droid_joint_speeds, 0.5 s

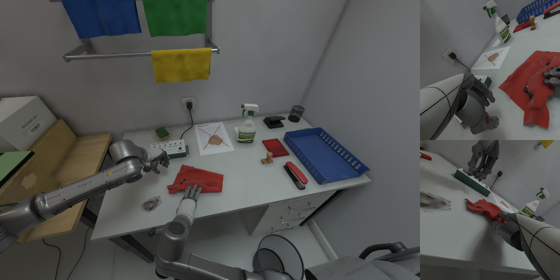R joints 3 0 -63 99 -46 -94 80, 427 24 715, 19 -8 -98, 91 -36 21, 40, tips 30 105 101, 29 155 104, 5 167 108, -19 157 105. L joints 43 48 -61 113 40 -57 34, 614 121 816, 0 0 -100, -77 63 0, 30, tips 15 -27 134, 25 -73 135, 7 -74 135, -11 -74 131. Torso joints 708. Base. Head -11 43. Camera 135 -15 1412, 72 -15 -68, -20 -98 0

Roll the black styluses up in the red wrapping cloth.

[0.00, 0.00, 0.00, 0.00, 0.00, 0.00, 0.00, 0.64, 0.000, 0.000, 0.000, 0.000, 0.000, 0.000, 0.000, 0.003, -0.004, 0.000, 0.000, 0.000, 0.00, 0.00, 0.00, 0.00, 0.00, 0.00, 0.00, 0.71, 0.000, 0.000, 0.000, 0.000, 0.000, 0.000, 0.000, 0.000, 0.000, 0.000, 0.000, 0.000, 0.000, 0.000, 0.000, 0.000, 0.00, 0.00]
